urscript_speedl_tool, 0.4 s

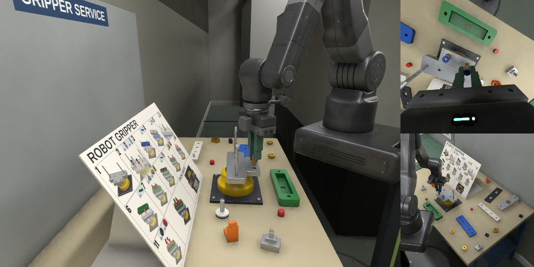R 146 286 655, 0 100 0, 40 0 -92, 14. Base. Camera 1201, -1 32 95, 100 3 0

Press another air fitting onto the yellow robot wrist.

speedl(in_tool([0.000, -0.001, 0.017, 0.00, 0.00, 0.00]), a=5)
rq_move(255)
set_base([0.000, 0.000, 0.000])
